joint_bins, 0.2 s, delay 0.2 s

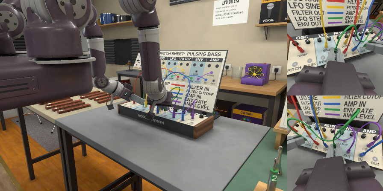R joints -3 37 67 69 -23 -46 4, 534 -98 101, 73 32 -60, 40 -92 0, 9. L joints -12 44 60 72 -12 -55 1, 536 47 100, 78 -34 -53, -40 -92 0, 9. Torso joints 821. Base. Camera -130 -599 363, 71 67 -25, 68 -73 -2

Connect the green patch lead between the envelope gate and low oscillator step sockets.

128 130 127 127 128 128 128 0 128 129 128 127 128 128 128 0 128 128 128 128
